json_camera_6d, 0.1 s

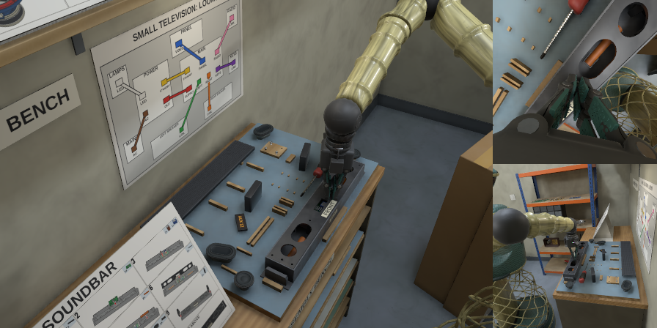R 230 68 1211, 1 78 62, 99 9 -12, 8. Base. Camera 897, -1 -78 -62
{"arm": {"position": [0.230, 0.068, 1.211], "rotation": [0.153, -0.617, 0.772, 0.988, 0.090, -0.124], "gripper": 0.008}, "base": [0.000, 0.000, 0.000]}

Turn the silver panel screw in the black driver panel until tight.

{"arm": {"position": [0.228, 0.068, 1.211], "rotation": [0.297, -0.596, 0.746, 0.955, 0.180, -0.237], "gripper": 0.000}, "base": [0.000, 0.000, 0.000]}
